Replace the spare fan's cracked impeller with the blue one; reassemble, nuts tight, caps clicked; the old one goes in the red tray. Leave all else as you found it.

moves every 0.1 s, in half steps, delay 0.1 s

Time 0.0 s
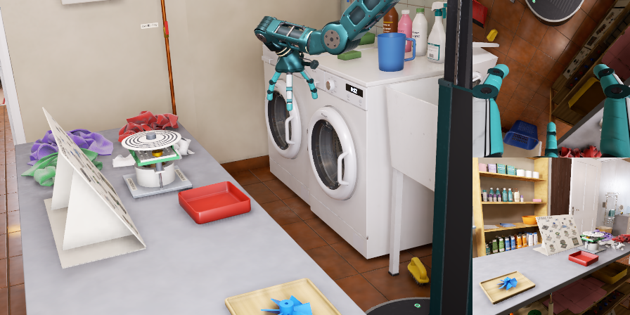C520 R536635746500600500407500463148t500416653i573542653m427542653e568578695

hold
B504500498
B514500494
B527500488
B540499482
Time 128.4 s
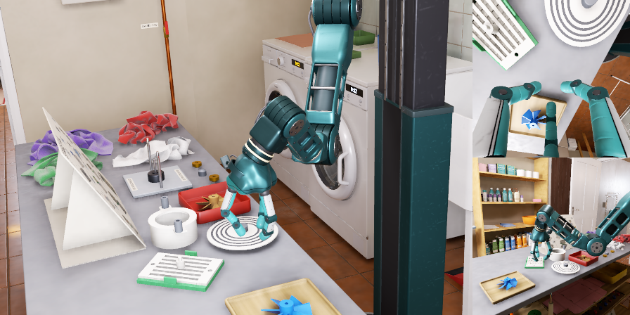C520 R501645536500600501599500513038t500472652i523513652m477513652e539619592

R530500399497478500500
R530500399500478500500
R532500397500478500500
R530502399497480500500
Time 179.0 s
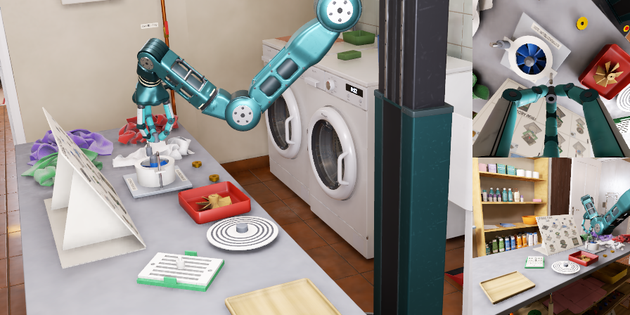C520 R437630660500600500542500409014t500485651i513507651m487508651e497611642

R502506501
R502508501
R500510500
R500510500
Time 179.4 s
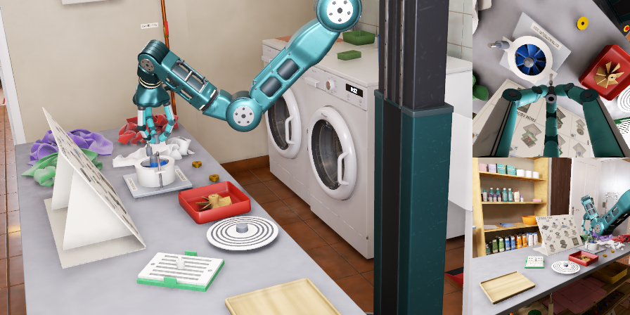C520 R437631660500600500542500409014t500485651i513507651m487508651e498612642

R500510500
R500510500
R500512500
R500512500
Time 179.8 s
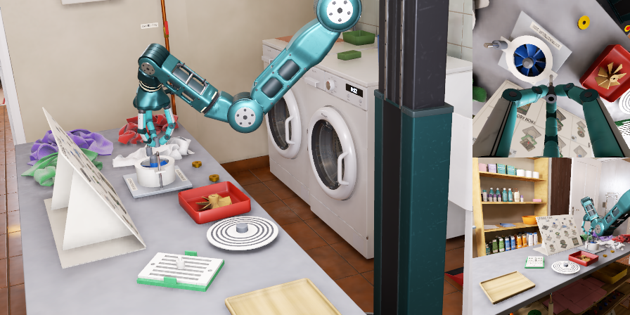C520 R437634660500600500542500409014t500485651i513507651m487508651e499613642

R500510500
R500510500i494495497m504497499
R500510500
R500510500
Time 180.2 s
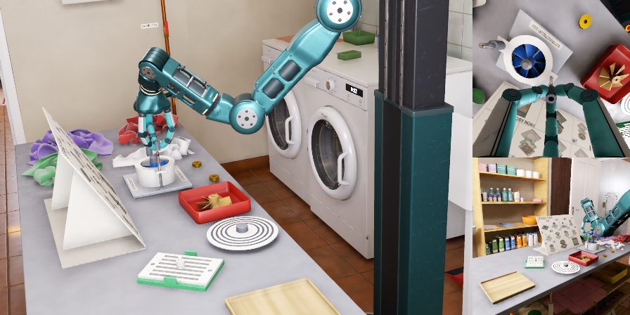C520 R437636660500600500542500409014t500485651i513507651m486508652e500614642

R500510500
R500510500
R500510500
R500512500
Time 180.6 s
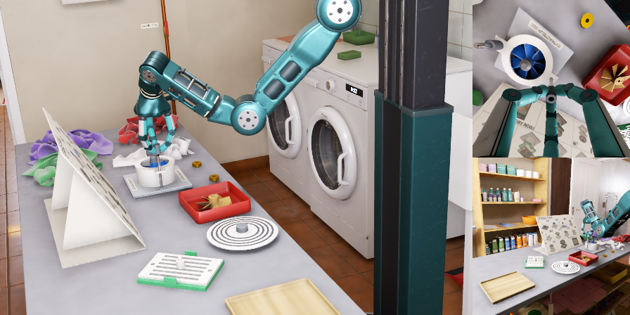C520 R437638660500600500542500409014t500485651i513507651m486508652e501615642

R500512500
R500510500
R501510498
R501514498
